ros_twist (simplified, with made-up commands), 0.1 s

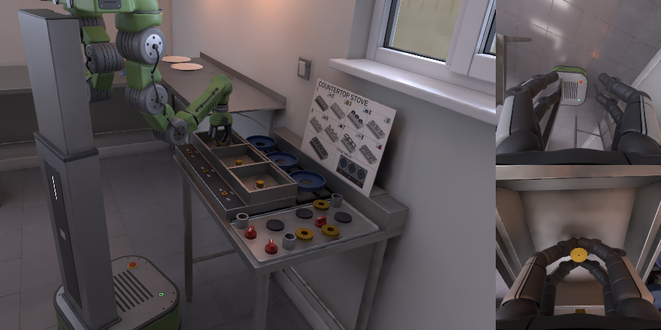R 470 -120 67, 0 0 -100, 95 -30 0, 0, tips 19 -6 146, 18 6 146, -18 7 146, -18 -5 146. L 91 454 121, 0 0 -100, 100 6 0, 60, tips 18 38 147, 18 -38 146, -18 -38 146, -18 38 146. Base. Camera -552 -1326 728, 63 64 -43, 73 -68 5

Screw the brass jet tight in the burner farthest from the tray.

right_twist: {linear: {x: 0.000, y: 0.000, z: 0.000}, angular: {x: 0.00, y: 0.00, z: 0.00}}
right_gripper: {position: 0.030}
right_thumb: {thumb_x: 0.002, thumb_y: -0.046, thumb_z: 0.003}
right_index: {index_x: 0.000, index_y: 0.062, index_z: 0.002}
right_middle: {middle_x: 0.000, middle_y: 0.054, middle_z: 0.006}
right_ring: {ring_x: 0.000, ring_y: -0.057, ring_z: 0.002}
left_twist: {linear: {x: 0.000, y: 0.000, z: 0.000}, angular: {x: 0.00, y: 0.00, z: 0.00}}
left_gripper: {position: 0.060}
left_thumb: {thumb_x: 0.000, thumb_y: 0.000, thumb_z: 0.000}
left_index: {index_x: 0.000, index_y: 0.000, index_z: 0.000}
left_middle: {middle_x: 0.000, middle_y: 0.000, middle_z: 0.000}
left_ring: {ring_x: 0.000, ring_y: 0.000, ring_z: 0.000}
cmd_vel: {linear: {x: 0.000, y: 0.000}, angular: {z: 0.00}}
